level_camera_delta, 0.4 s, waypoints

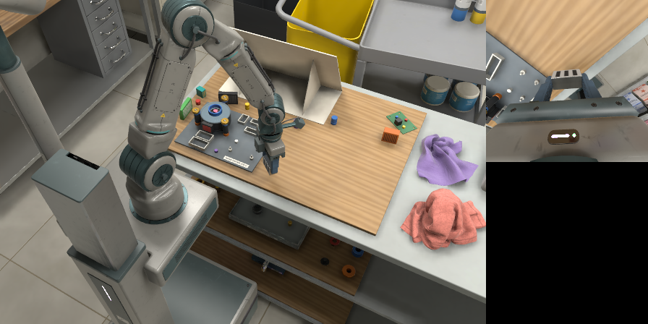R 47 1090 909, 0 100 0, 35 0 -94, 55. Base. Camera 1180, -3 77 64, 100 3 0

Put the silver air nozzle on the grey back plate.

R372492575500455500490 B500500500
